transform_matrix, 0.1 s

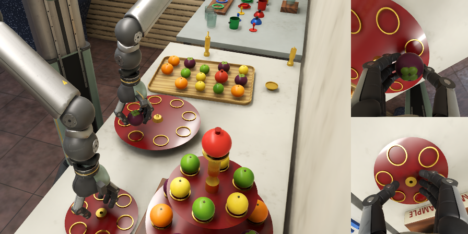R 604 -333 845, 0 0 -100, -5 100 0, 43, tips 0 -32 145, 23 29 146, 0 29 146, -23 29 146. L 443 -61 902, -1 0 -100, -32 -95 0, 40, tips 0 29 145, 23 -27 146, 0 -28 147, -23 -23 146. Base. Camera 1129 -557 1585, -55 55 -63, 71 70 0
right matrix: -0.999 -0.053 -0.004 0.604 -0.053 0.999 0.001 -0.333 0.004 0.001 -1.000 0.845; gripper: 0.043; thumb: 0.000 -0.032 0.145; index: 0.023 0.029 0.146; middle: 0.000 0.029 0.146; ring: -0.023 0.029 0.146
left matrix: 0.948 -0.318 -0.009 0.443 -0.318 -0.948 0.003 -0.061 -0.009 0.000 -1.000 0.902; gripper: 0.040; thumb: 0.000 0.029 0.145; index: 0.023 -0.027 0.146; middle: 0.000 -0.028 0.147; ring: -0.023 -0.023 0.146
base: 0.000 0.000 0.000

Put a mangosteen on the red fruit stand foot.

right matrix: -0.999 -0.053 -0.004 0.604 -0.053 0.999 0.000 -0.333 0.004 0.000 -1.000 0.845; thumb: 0.000 -0.031 0.145; index: 0.023 0.029 0.147; middle: 0.000 0.029 0.147; ring: -0.023 0.029 0.147
left matrix: 0.942 -0.334 -0.001 0.458 -0.334 -0.942 -0.003 -0.083 0.000 0.003 -1.000 0.902; gripper: 0.025; thumb: 0.000 0.025 0.144; index: 0.023 -0.023 0.145; middle: 0.000 -0.023 0.146
